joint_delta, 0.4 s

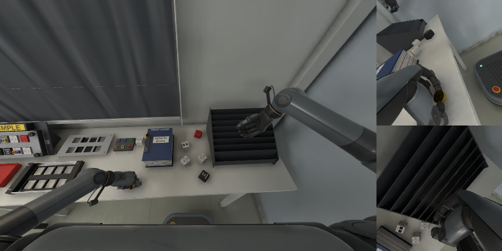R joints 20 76 -23 115 97 -80 122, 500 -250 253, -3 87 -50, 2 -50 -87, 13, tips 17 32 123, 25 62 125, 6 61 125, -14 62 121. L joints -22 70 -25 118 86 -38 -64, 304 294 4, 0 0 -100, -31 95 0, 10, tips 17 -26 108, 25 -62 110, 6 -44 75, -13 -40 66. Torso joints 722. Base. Head 0 50. Camera 127 0 722, 64 0 -77, 0 -100 0

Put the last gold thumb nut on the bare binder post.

R500500500500500500500501t500500500i500500500m500500500r500500500 L486521519525506500514490t501493497i500507496m500500497r500500497 B500500500
